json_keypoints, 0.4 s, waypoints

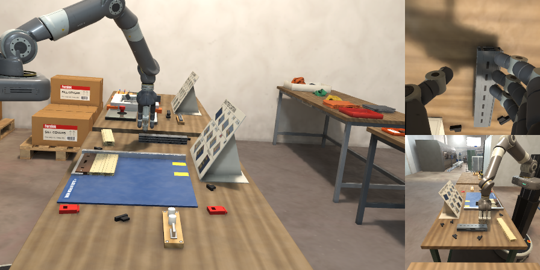R 640 197 82, 0 0 -100, 37 93 0, 63, tips 0 -44 176, 30 43 178, 0 42 178, -30 43 178. Base. Camera -75 -1709 541, 46 86 -23, 89 -46 9
{"arm": {"points": [639.7, 197.3, 202.2, 624.6, 158.5, 82.2, 655.4, 235.8, 82.1], "thumb": [0.0, -44.2, 175.8], "index": [30.3, 42.6, 178.3], "middle": [0.0, 42.3, 177.9], "ring": [-30.3, 42.7, 177.8]}, "base": [0.0, 0.0, 0.000]}

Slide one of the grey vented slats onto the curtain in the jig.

{"arm": {"points": [640.7, 197.1, 201.9, 625.3, 158.1, 81.9, 656.3, 235.8, 81.9], "thumb": [0.0, -44.9, 175.9], "index": [30.3, 42.8, 178.3], "middle": [0.0, 42.1, 178.0], "ring": [-30.3, 42.2, 177.9]}, "base": [89.2, 0.1, 0.001]}
